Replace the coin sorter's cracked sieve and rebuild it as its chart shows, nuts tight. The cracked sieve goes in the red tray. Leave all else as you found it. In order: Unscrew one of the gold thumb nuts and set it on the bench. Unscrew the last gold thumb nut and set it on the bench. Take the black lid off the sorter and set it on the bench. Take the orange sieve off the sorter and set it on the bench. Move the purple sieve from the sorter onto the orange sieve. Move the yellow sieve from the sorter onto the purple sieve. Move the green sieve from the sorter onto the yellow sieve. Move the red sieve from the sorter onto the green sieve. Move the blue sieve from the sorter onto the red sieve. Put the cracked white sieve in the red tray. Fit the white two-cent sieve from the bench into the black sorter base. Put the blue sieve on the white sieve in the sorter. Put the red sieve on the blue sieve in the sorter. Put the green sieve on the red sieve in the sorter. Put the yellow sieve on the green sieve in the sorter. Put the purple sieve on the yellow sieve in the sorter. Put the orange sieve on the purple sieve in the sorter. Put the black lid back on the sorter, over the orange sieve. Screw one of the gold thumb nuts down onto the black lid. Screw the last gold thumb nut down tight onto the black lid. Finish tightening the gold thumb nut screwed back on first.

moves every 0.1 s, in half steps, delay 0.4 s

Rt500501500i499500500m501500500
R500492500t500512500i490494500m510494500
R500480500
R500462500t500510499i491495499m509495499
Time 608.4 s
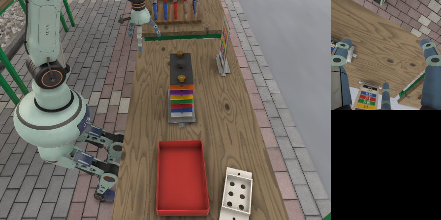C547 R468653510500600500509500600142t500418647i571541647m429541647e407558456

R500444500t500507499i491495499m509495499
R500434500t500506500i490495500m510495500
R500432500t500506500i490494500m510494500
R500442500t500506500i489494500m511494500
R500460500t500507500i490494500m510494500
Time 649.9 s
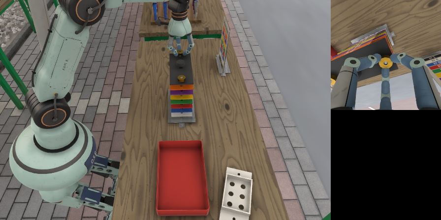C547 R510645468500600500575500566023t500480646i516510646m482510646e441568417

R500498500500388500500
R501498502500388500500
R501500502500388500500
R501498502500388500500
R501498502500388500500
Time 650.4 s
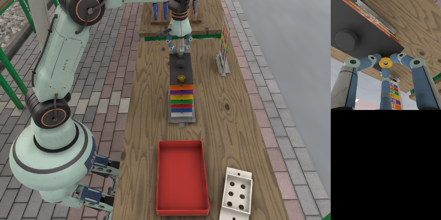C547 R510645468500600500479500598023t500480646i516510646m482509646e441568417

R501498502500390500500
R501496502500390500500
R499496502500390500500
R498496501500394500500
R500498500500434500500
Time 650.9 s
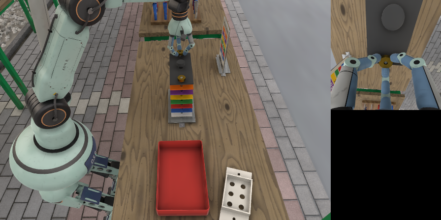C547 R511645468500600500405500531023t500480646i517509646m482509646e441568417

R500500500500476500500
Rm510493495
hold
R498498501
R498492501t500507498i492496497m508494496
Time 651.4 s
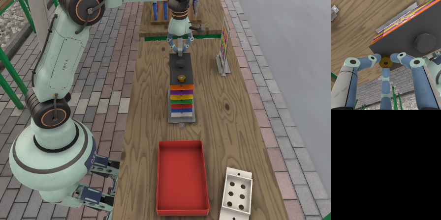C547 R511645468500600500412500453023t500480646i517509646m482510646e441568417

R500486500t500505498i494497498m506495497
R500476500t500507497i493496497m508495496
R499470502500504500500t500506497i494497497m506496497
R499468511500522500500t500506498
R501468523500546500500m507495497
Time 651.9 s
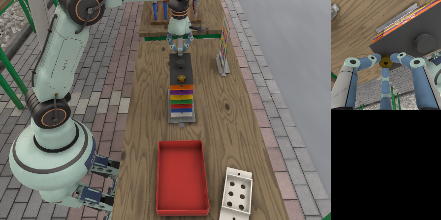C547 R511644468500600500412500452024t500480646i517509646m482509646e441568417

R503484545500570500500i493496497m508494496
R505502565500586500500t500507497i492496497m509494496
R504522576500596500500t500508496i491495496m510493495
R504538576500602500500t500509496m511493495
R504550568502602499500
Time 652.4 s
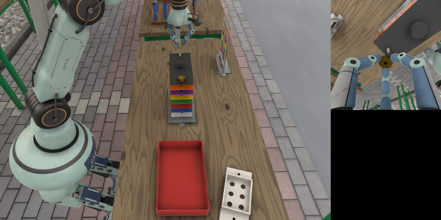C547 R511636472500600500403500475024t500480646i517510646m482509646e441568418

R504558561502602499500
R504564555502604499500
R504570547499602498500
R502576539500604500500
R502580533502604499500
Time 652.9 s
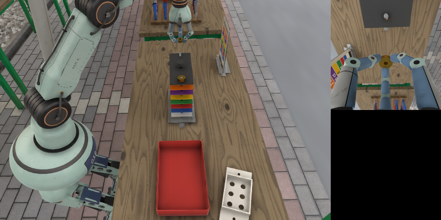C547 R512645491500600500421500562023t500480646i517510646m482509646e447578431

R503578522502598499500
R500578515502594499500
R500574506501572498500
R501574502499546498500
R500586500500522500500
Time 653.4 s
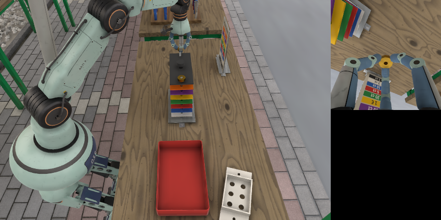C547 R512665502500600500506500600023t500480646i517510646m482509646e452588440

R500596500
R500588500
R500570500
R500548500
R500530500t499506497i493496497m509493495
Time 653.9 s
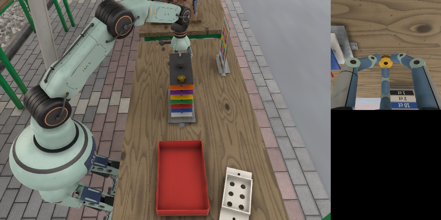C547 R512688504500600499551501586023t500480646i517509646m482509646e455595444

R500514500t499505498i495497498m508494496
R500504500
hold
Rm508495496
Rt500505498i496498498m506496497
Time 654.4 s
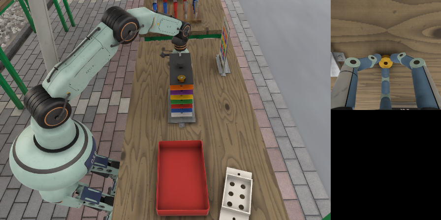C547 R512703504500600500551500586023t500480646i517509646m482509646e458602447

Rt500502499i499499499m502499499
R500496500t500499500i501501500m499500500
R500484500t500497500i503502500m497501500
R500466500500502500500t500495500i504502500m496502500
R500442500500512500500t500492500i507504500m494505500
R499422498500526500500m496504501
R498408494500550500500i504503501
R499400490500574500500
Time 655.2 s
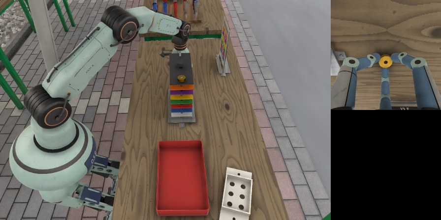C547 R512700504500600500551500586028t500478646i519511646m479510646e458601446

R500398481500586500500
R500398473500590500500
R499404463500588500500
R499404454500588500500
R498410444501590502500
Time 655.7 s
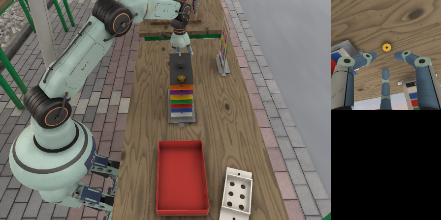C547 R512677502501600500583500555042t500470646i525515647m475514647e454592442

R496418439501588502500
R497422430500588500500
R498428423500588500500
R497436415498590501500
R497444413498588501500
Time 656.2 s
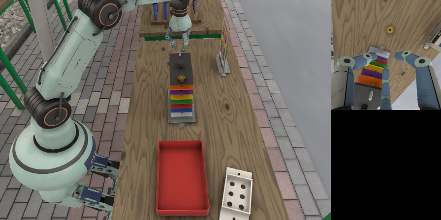C547 R512651490500600500597500475042t500470646i525515647m475514647e449580433

R495452407500588500500
R496460403500588500500
R496470399498590501500
R498482398498588501500
R498494398500588500500
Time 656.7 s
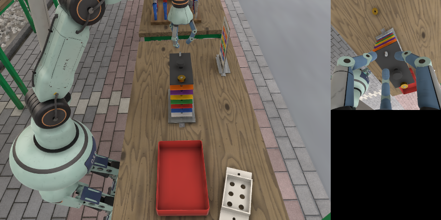C547 R511633468500600500547500412042t500470646i525515647m475514647e441568418

R496510399500588500500
R495532414498582501500
R498552432498574501500
R500562458498558501500
R499560484498536501500
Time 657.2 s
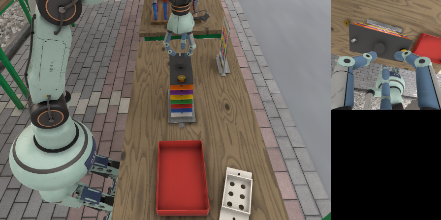C547 R510628440500600501464501407042t500470646i525515647m475514647e432560404

R499554498498518499500
R500540500
R500522500500500500500
hold
hold
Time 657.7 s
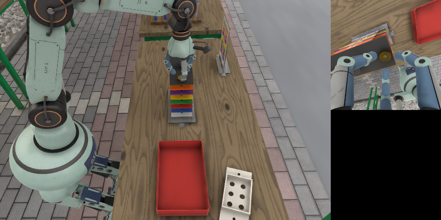C547 R510642427500600500422500438042t500470646i525515647m475514647e429559400

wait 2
R501500502t500504501i495497500m505498500
R501502504500498500500
Rt500504500i495497500m505498500
Rt500506500i495497500m504497500
Rt500506500i495497500m504497500
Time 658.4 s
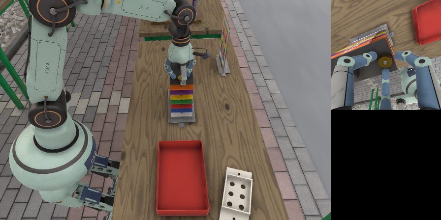C547 R510646427500600500421500439042t500470646i525515647m475514647e430559401

Rt500505500i495497500m504497500
Rt500501500i500500499m505497500
Rt500502500i498498499m501500500
Rt500511496i486492493m512493494
Rt500519491i476486486m521488487
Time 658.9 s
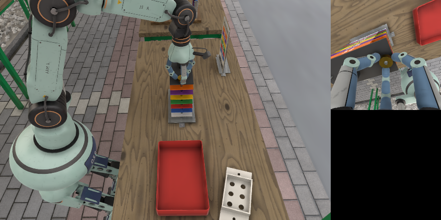C547 R510647427500600500422500438027t500478647i519511647m482510647e431560401

Rt500520490i475486485m522487486
R500500500500498500500
R500500500500490500500t500518491
R498500501500480500500
R498500501500474500500m522488486
R500500500500472500500t500519490i476485485m524488485
R500500500500472500500t500522488i474482482m527488482
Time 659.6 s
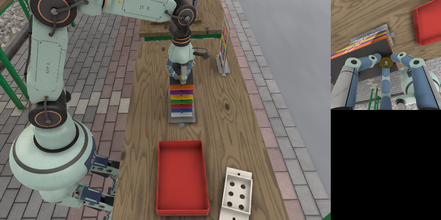C547 R510647427500600500422500438022t500481647i517510647m484509646e431560401

R500500500500474500500t500518491i479483486m524491486
R500498500500474500500
R500498500500474500500t500518491i479480485m526493486
R500500500500474500500t500520489i476478482m529492483
R500498500500472500500t500522487i475475479m532492480
